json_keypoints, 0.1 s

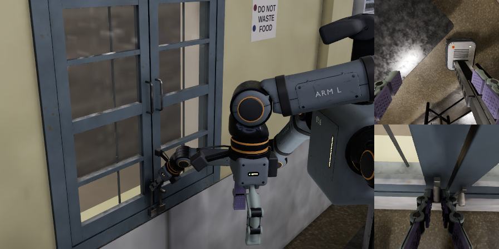R 568 -566 977, 48 -47 -74, -70 -71 0, 13. L 402 337 1347, 0 0 -100, 0 -100 0, 106. Camera 556 1000 1766, -7 -94 -32, -100 7 0
{"right": {"points": [511.1, -509.5, 1066.1, 580.0, -554.3, 977.1, 556.5, -578.1, 977.1]}, "left": {"points": [402.1, 336.6, 1466.7, 402.0, 273.6, 1346.6, 401.9, 399.6, 1346.7]}}

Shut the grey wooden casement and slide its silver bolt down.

{"right": {"points": [512.2, -509.1, 1064.7, 576.4, -558.7, 975.7, 562.3, -572.9, 975.8]}, "left": {"points": [402.3, 336.6, 1466.6, 402.2, 273.6, 1346.6, 402.2, 399.6, 1346.6]}}
